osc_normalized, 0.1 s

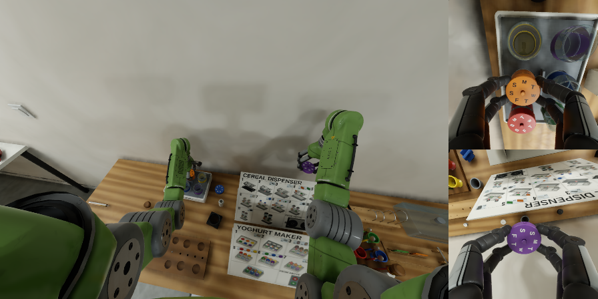R 531 -302 321, 1 0 -100, 13 99 0, 39, tips 19 -26 146, 18 29 146, -18 29 146, -18 -26 146. L 536 294 94, 1 0 -100, -100 4 -1, 38, tips 18 26 145, 18 -27 146, -18 -28 146, -18 28 145. Base. Camera 105 10 882, 63 10 -77, 16 -99 0

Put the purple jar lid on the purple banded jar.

[0.000, 0.000, 0.000, 0.000, 0.000, 0.000, 0.62, 0.000, 0.000, 0.000, 0.000, 0.000, 0.000, 0.000, 0.000, 0.000, 0.000, 0.000, 0.000, 0.002, -0.002, 0.024, 0.000, 0.000, 0.000, 0.64, 0.000, 0.000, 0.000, 0.000, 0.000, 0.000, 0.000, 0.000, 0.000, 0.000, 0.000, 0.000, 0.000, 0.000, 0.000]
